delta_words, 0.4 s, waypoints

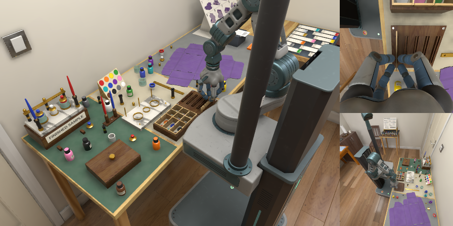R 167 776 981, 1 100 0, -13 0 99, 19, tips 0 -19 158, 19 0 158, 0 19 157, -19 0 158. Base. Camera 1595, -2 67 74, 100 3 0

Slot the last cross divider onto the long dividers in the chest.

R down 18 tipaway 0 close 11t500506500i494500500m500496501r506500500
